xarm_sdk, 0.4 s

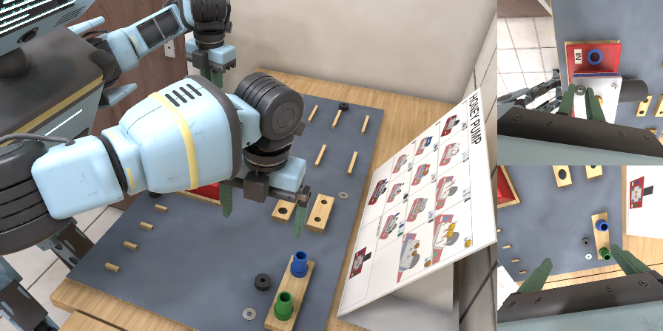R 571 8 155, 0 0 -100, 100 1 0, 110. L 316 349 160, 0 0 -100, 97 -25 0, 21. Base. Camera 717 -426 626, -29 73 -62, 93 38 1
right.set_servo_cartesian([570.7, 8.3, 155.0, -179.7, 0.2, 90.6])
right.set_gripper_position(850)
left.set_servo_cartesian([315.7, 349.2, 160.5, -180.0, -0.2, 75.2])
left.set_gripper_position(159)
base.move(0.0, 0.0, 0.0)

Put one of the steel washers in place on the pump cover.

right.set_servo_cartesian([570.2, 8.9, 155.1, -179.7, 0.2, 90.6])
left.set_servo_cartesian([316.6, 345.5, 155.3, -180.1, 0.2, 75.3])
left.set_gripper_position(120)
base.move(0.0, 0.2, 0.0)
